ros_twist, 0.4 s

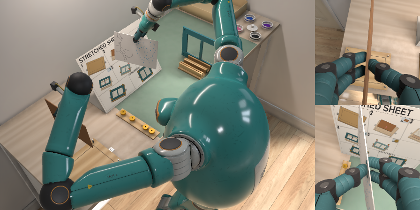R 431 -238 1169, 50 5 -86, 8 -100 -1, 0, tips 0 -7 144, 12 6 146, -12 6 146. L 433 230 1163, 50 -4 -86, -11 -99 -1, 0, tips 0 7 144, 12 -7 146, -12 -7 146. Base. Camera -190 694 1990, 33 -58 -74, -88 -47 -2

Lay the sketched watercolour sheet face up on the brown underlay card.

right_twist: {linear: {x: 0.000, y: 0.000, z: 0.000}, angular: {x: 0.00, y: 0.00, z: 0.00}}
right_gripper: {position: 0.000}
right_thumb: {thumb_x: 0.000, thumb_y: 0.000, thumb_z: 0.000}
right_index: {index_x: 0.000, index_y: 0.000, index_z: 0.000}
right_middle: {middle_x: 0.000, middle_y: 0.000, middle_z: 0.000}
left_twist: {linear: {x: 0.000, y: 0.000, z: 0.000}, angular: {x: 0.00, y: 0.00, z: 0.00}}
left_gripper: {position: 0.000}
left_thumb: {thumb_x: 0.000, thumb_y: 0.000, thumb_z: 0.000}
left_index: {index_x: 0.000, index_y: 0.000, index_z: 0.000}
left_middle: {middle_x: 0.000, middle_y: 0.000, middle_z: 0.000}
cmd_vel: {linear: {x: 0.046, y: 0.146}, angular: {z: 0.083}}
